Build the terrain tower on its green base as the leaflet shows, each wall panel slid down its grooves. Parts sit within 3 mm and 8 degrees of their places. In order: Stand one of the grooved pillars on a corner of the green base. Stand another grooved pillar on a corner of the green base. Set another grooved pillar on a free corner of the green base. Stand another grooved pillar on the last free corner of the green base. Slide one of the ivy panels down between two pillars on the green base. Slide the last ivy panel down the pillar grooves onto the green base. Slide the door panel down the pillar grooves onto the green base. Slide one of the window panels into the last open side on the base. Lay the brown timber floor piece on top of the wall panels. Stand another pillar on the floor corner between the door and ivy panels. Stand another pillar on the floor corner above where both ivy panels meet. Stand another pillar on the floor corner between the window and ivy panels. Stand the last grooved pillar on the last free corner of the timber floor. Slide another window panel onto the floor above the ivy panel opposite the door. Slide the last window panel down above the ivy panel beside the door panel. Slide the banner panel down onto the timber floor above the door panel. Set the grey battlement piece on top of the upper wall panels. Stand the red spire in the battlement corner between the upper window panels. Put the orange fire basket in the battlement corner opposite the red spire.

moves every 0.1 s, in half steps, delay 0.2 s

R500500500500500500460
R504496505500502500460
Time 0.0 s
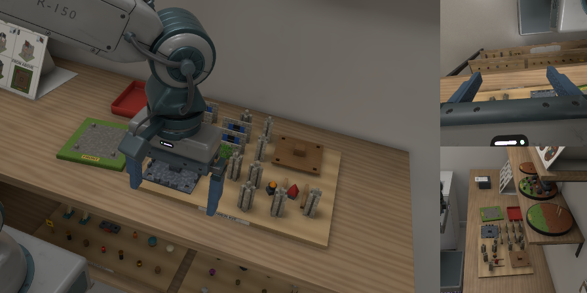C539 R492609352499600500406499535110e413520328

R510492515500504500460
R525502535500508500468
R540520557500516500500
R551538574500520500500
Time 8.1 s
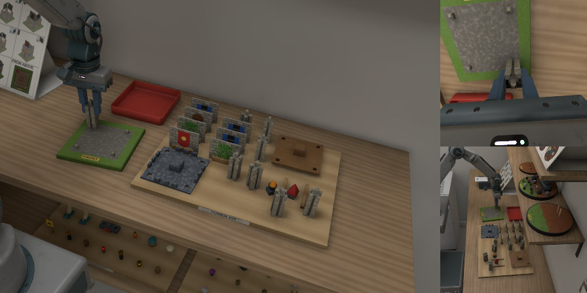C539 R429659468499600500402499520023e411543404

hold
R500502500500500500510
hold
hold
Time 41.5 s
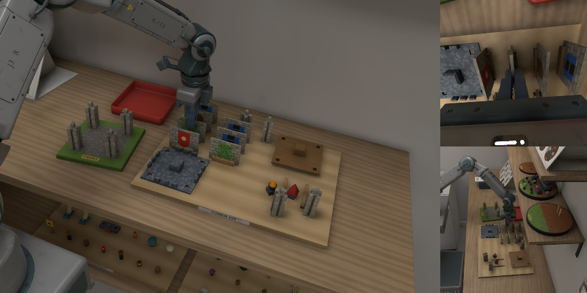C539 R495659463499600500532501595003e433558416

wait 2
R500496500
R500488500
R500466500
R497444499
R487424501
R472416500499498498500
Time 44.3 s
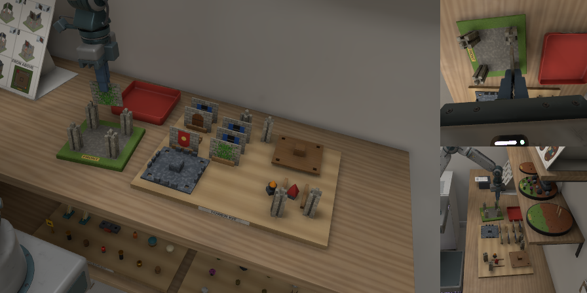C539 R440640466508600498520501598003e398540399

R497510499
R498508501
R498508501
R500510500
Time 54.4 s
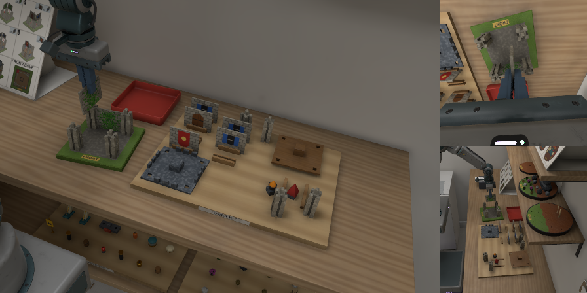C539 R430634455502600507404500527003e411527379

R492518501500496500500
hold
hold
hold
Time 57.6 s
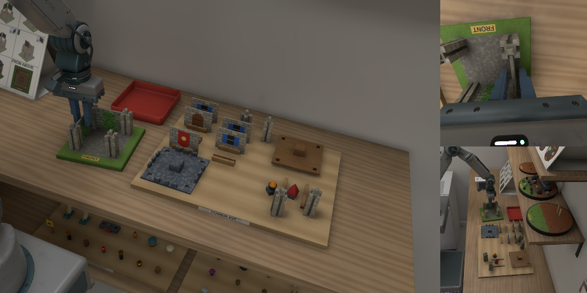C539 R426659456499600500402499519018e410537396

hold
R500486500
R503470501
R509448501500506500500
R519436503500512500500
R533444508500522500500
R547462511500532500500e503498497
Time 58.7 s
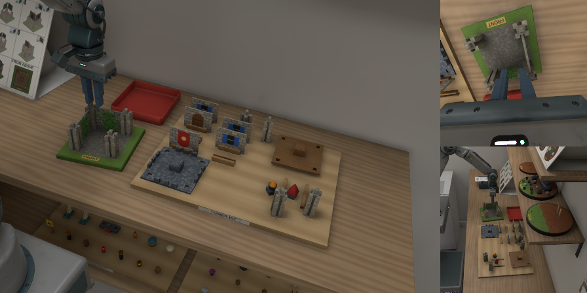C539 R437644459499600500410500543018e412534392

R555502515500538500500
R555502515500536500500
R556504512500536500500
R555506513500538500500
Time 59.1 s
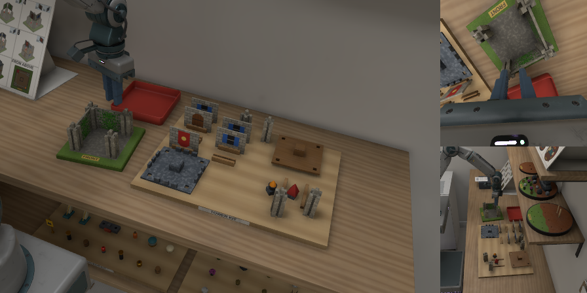C539 R449644462499600500425500566018e415537397

R555506513500538500500
R553504515500536500500
R555504515500536500500
R555504515500538500500
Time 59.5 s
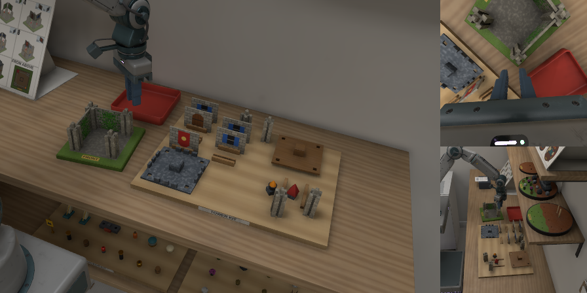C539 R460645465499600500445500584018e419542402

R557504514500538500500
R555504515502536499500
R555506513501536497500
R555504513499536498500
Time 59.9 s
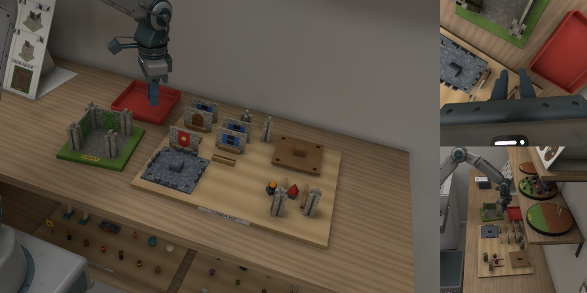C539 R472646468499600499470500595018e423547408

R555506515500538500500
R555506515500538500500
R555506513500538500500
R553508515502536499500
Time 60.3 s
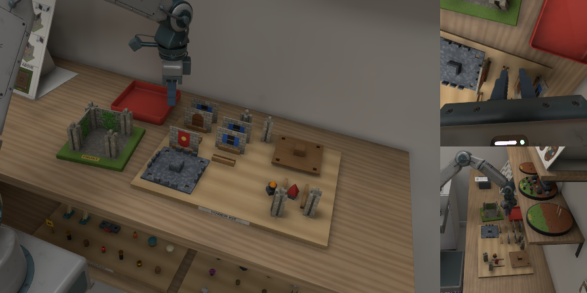C539 R483647471499600500497500600018e429553413

R553512514502534499500
R547512511500532500500
R535512508500524500500e518532519
R522514506500514500500
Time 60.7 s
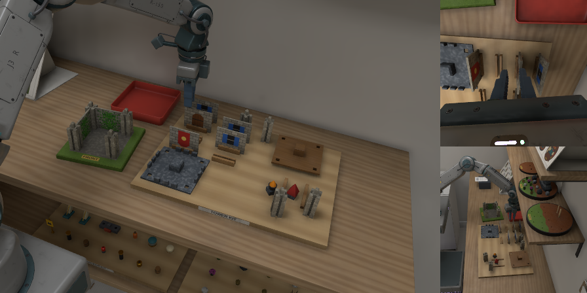C539 R496649474499600500525501597018e435561417

R508510503500506500500
R503504501
hold
hold
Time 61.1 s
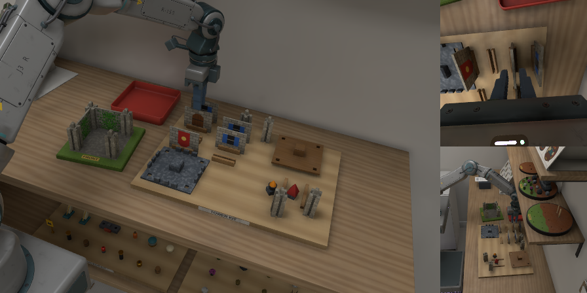C539 R499651475499600499532501595018e437564419

R500512500
R500524500
R500530500
R500528500
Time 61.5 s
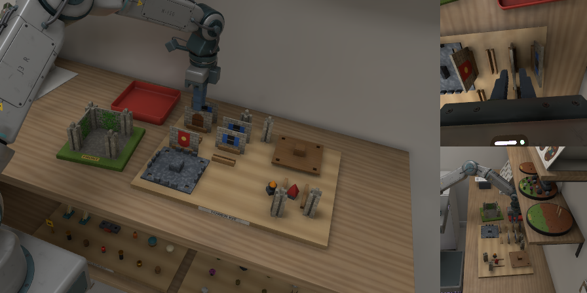C539 R499654475499600500532501595018e437565420

R499524498
R499518498
R500510500
R500502500502500499500
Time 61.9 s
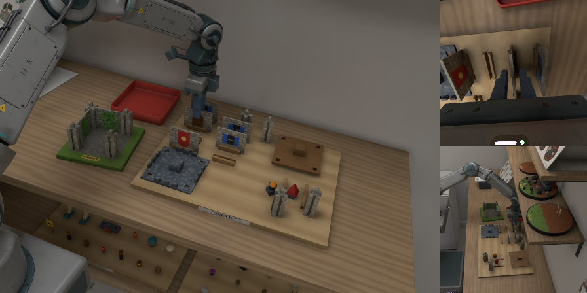C539 R498659474499600500532501595018e437567421

hold
R500498500
R500500500500500500482
hold
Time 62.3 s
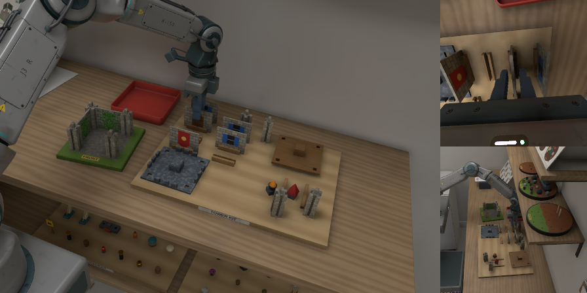C539 R499659474499600500532500595018e437567421

R500500500
hold
hold
hold
hold
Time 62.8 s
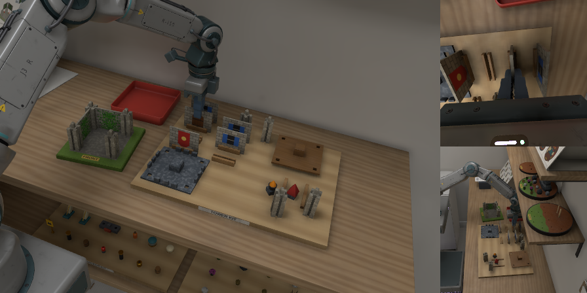C539 R499659474499600500532500595003e437567421

R500494500
R500484500
R500458500
R499434498
R494414496
R484408491
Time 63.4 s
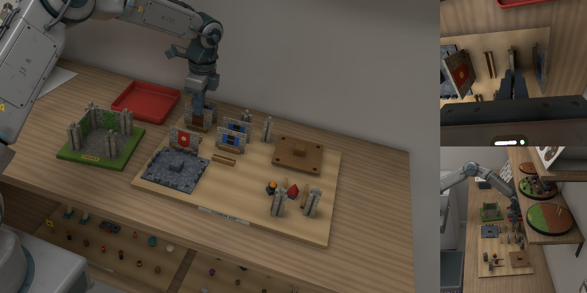C539 R499653475499600500532500595003e436563419

R457422478499498498500
R428444464499496496500
R408468453497494497500
R403484450497494497500e423442451
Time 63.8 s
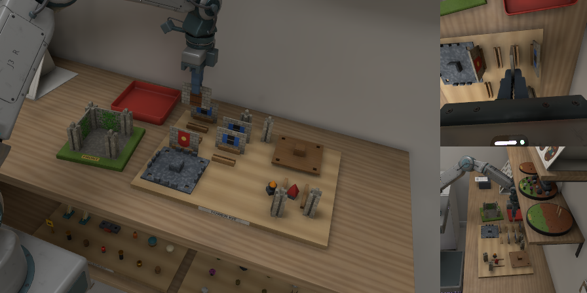C539 R490635470501600500530499595003e428552412

R403496450497494497500e426448448
R400500449499494496500e432452443
R400500449499494496500
R402500448499494496500
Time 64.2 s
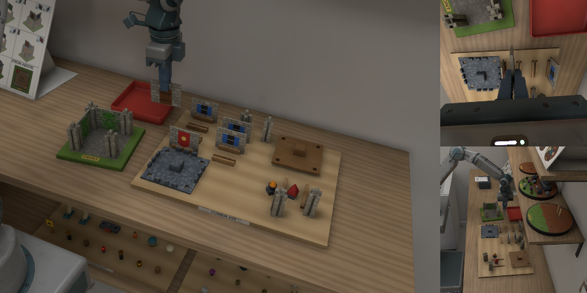C539 R472633461503600499526500596003e413540400

R403502450497494499500
R403504450497494499500
R406510453499494496500
R414516457499496496500
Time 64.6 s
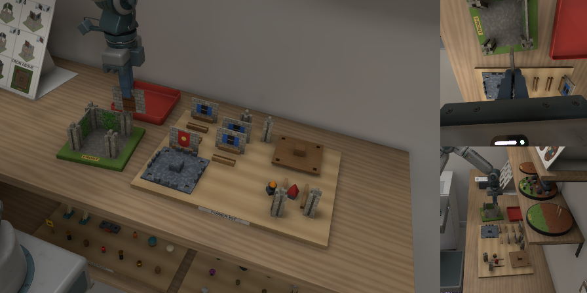C539 R449634450506600498522500598003e403532386

R439520470499498498500
R466520484500498500500
R487514494
hold
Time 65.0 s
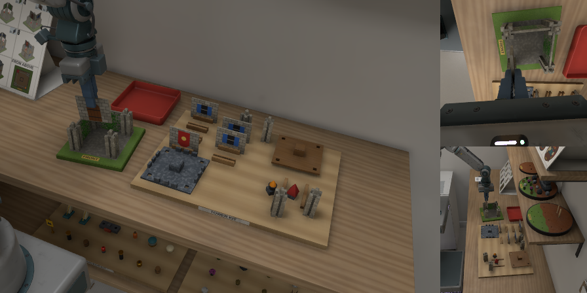C539 R436637443508600498519500598003e399529379

hold
hold
R502508499
R501516497
R502518499
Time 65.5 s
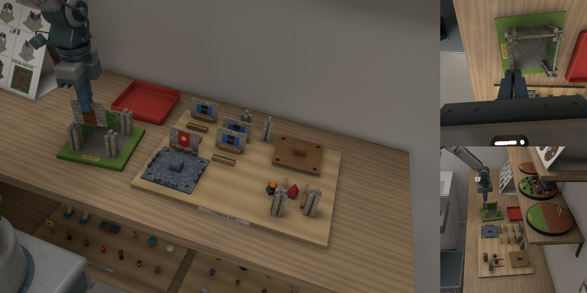C539 R435638443508600498519500598003e399529379

R500514500
R498510501
R498508501
R498508501
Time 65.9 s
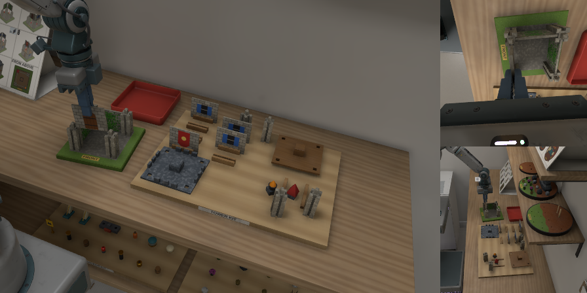C539 R435642443508600498519500598003e398530381

R500510500
R500510500501500502500
R502510499500500506500
R506514498501500508500
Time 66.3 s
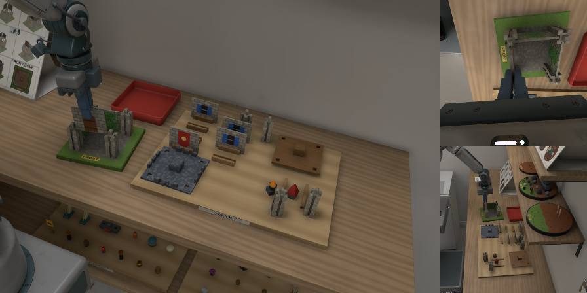C539 R435644443508600498519500598003e398530382

R506520498502500510500
R504528499501500508500
R504534499501500508500
R502540499
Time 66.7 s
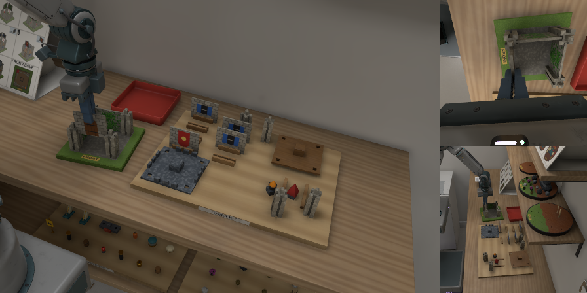C539 R436647442502600499519501598003e401531385

R500540500
R500534500
R500526500
R500518500
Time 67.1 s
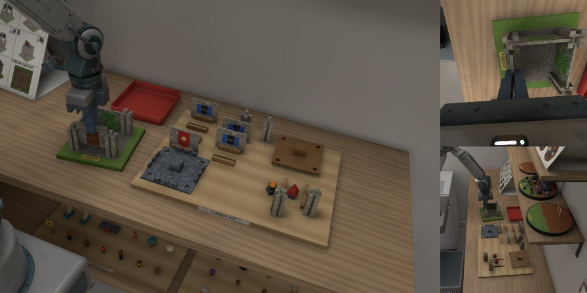C539 R436655442499600499519501598003e402534391

R500510500
hold
hold
hold
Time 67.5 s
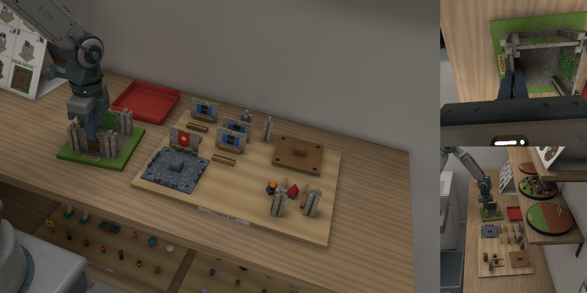C539 R436659442499600499519501598003e402535393

R500500500500500500515
hold
hold
hold
hold
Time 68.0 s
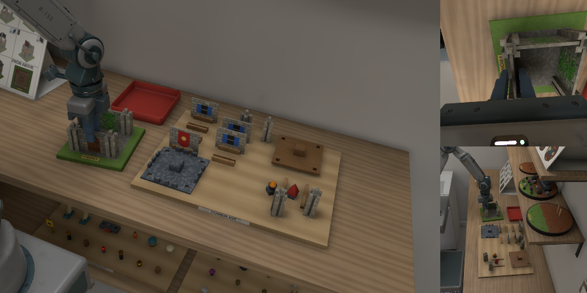C539 R436659442499600499519501598018e402535393

hold
R500488500
R502472499
R508448503
R518434512500502500500
R543440528
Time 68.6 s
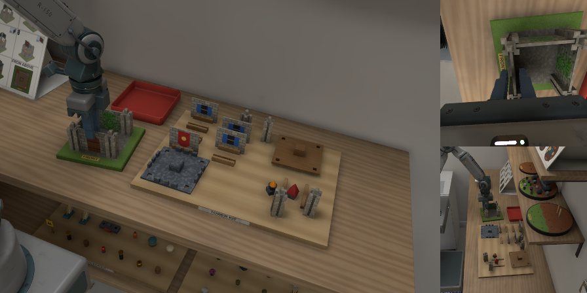C539 R437651443499600500519501598018e403533389

R567458544500504500500e515512526
R584480555500506500500
R586494559
R587504558500504500500
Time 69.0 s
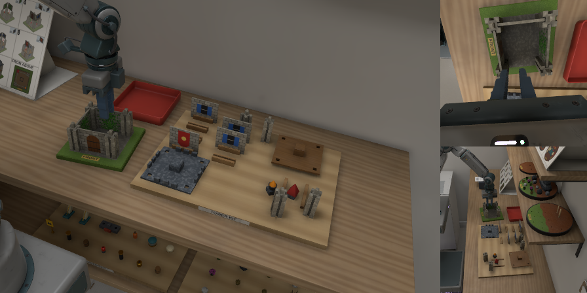C539 R449644451499600500522500598018e406535392

R589506557500506500500
R590508559
R588508560501504497500
R587510558501506497500
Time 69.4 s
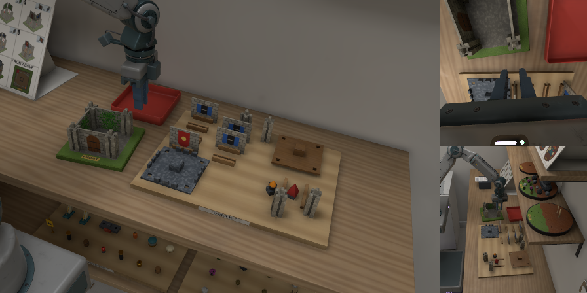C539 R467645463498600499525501597018e415544406

R587508558
R587510558500504500500
R587510558500506500500
R582514556
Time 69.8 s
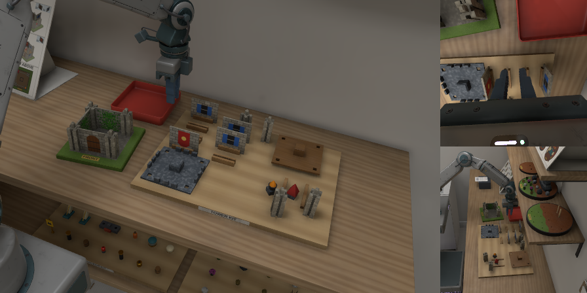C539 R486647475499600499528501596018e428557417

R574516550502504499500
R553518535
R530516522502502499500
R513508510
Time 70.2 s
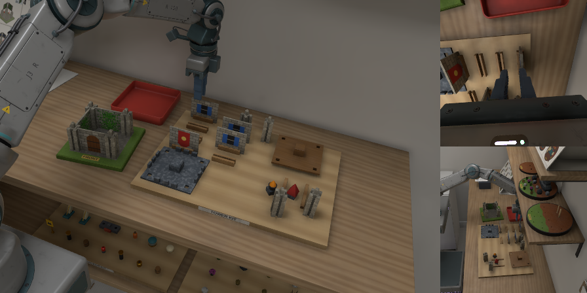C539 R501650485499600499531501595018e442572423

hold
R500500500
hold
R498502501
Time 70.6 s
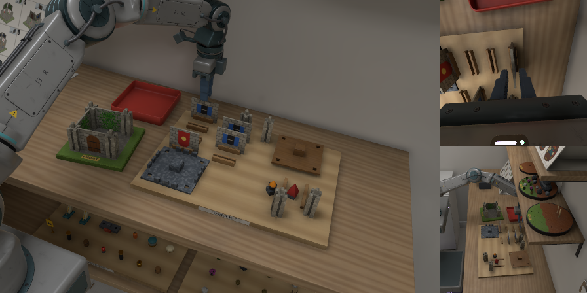C539 R503651486499600500532501595018e444575423

R500512500
R500524500
R500530500
R500528500
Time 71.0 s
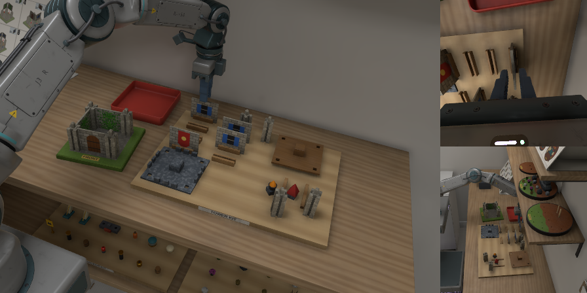C539 R502654486499600500532501595018e444576423

R499524498
R500518500
R500510500
hold
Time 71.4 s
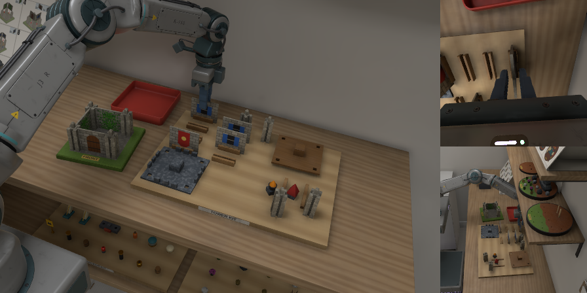C539 R502659486499600500532501595018e444577424

hold
hold
R500500500500500500482
hold
hold
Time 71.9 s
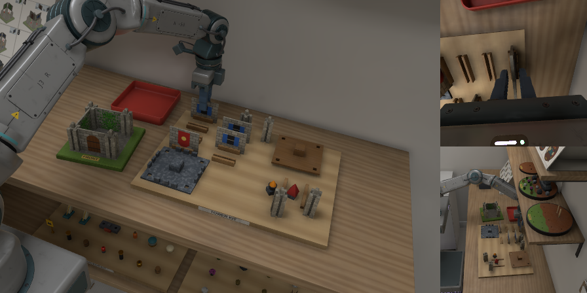C539 R502659486499600500532500595018e444577424

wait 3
R500498500
R500494500
R500484500
R499462498e492488497
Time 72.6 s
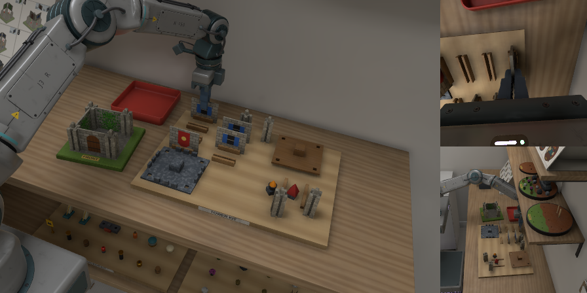C539 R502659486499600500532500595003e444577424

R497444497500496500500
R486442491500486500500
R476450482499476498500
R464464475499470498500
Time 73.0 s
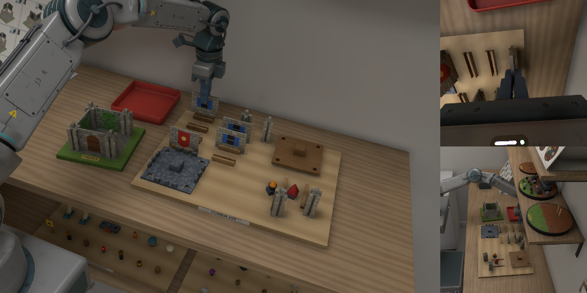C539 R502651486499600500530500596003e442573423

R462474474499466498500
R461482472499464498500
R463486472499464498500
R462488474499464498500
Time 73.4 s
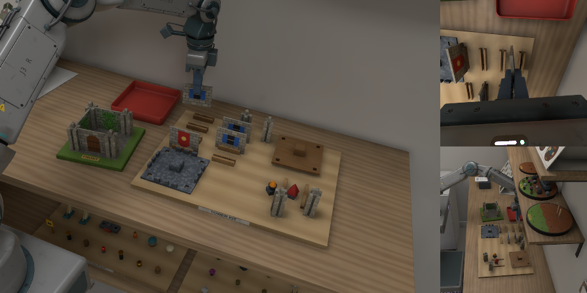C539 R495644481501600500508500600003e435561418

R462490474499464498500
R462490474499464498500
R461490472500466500500
R462490474500466500500
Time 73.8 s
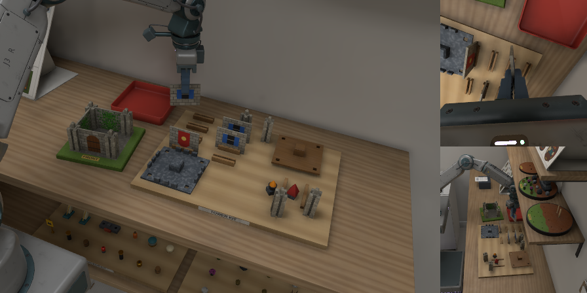C539 R487642476502600501481500598003e429552412

R462490474499464498500
R462490474499464498500
R461490472501464497500
R462490474502464499500
